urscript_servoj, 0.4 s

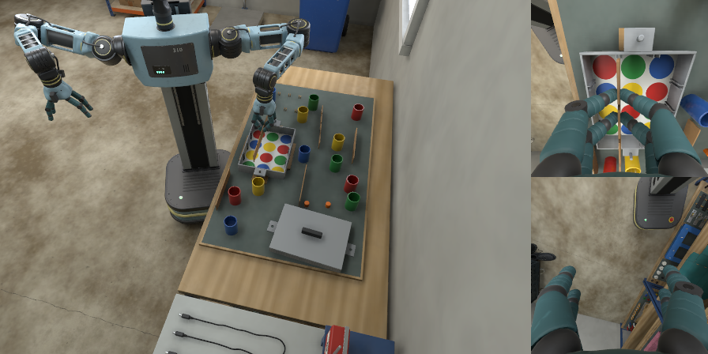R joints 48 111 -28 132 -64 97 120, 296 -370 232, 0 0 -100, 0 100 0, 112, tips 19 -66 131, 19 66 131, -19 66 131, -19 -66 131. L joints 71 98 -72 137 -89 85 107, 328 340 110, 5 -2 -100, 37 93 0, 0, tips 19 6 131, 19 -8 131, -19 -7 131, -19 7 130. Torso joints 690. Base. Camera 1359 204 1135, -60 8 -80, 13 99 1
servoj([0.8413, 1.9447, -0.4842, 2.2959, -1.1237, 1.6877, 2.0863]) # right
rq_move(0) # right
set_thumb([0.019, -0.066, 0.131]) # right
set_index([0.019, 0.066, 0.131]) # right
set_middle([-0.019, 0.066, 0.131]) # right
set_ring([-0.019, -0.066, 0.131]) # right
servoj([1.2445, 1.7179, -1.2525, 2.3854, -1.5610, 1.4818, 1.8702]) # left
rq_move(255) # left
set_thumb([0.019, 0.006, 0.131]) # left
set_index([0.019, -0.008, 0.131]) # left
set_middle([-0.019, -0.007, 0.131]) # left
set_ring([-0.019, 0.007, 0.130]) # left
set_torso([0.690])
set_base([0.000, 0.000, 0.0000])

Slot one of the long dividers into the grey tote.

servoj([1.2021, 1.7244, -1.2912, 2.3895, -1.6144, 1.4207, 1.8708]) # left
set_thumb([0.019, -0.007, 0.125]) # left
set_index([0.019, 0.011, 0.121]) # left
set_middle([-0.019, 0.011, 0.121]) # left
set_ring([-0.019, -0.010, 0.121]) # left
set_base([0.000, 0.000, -0.0003])
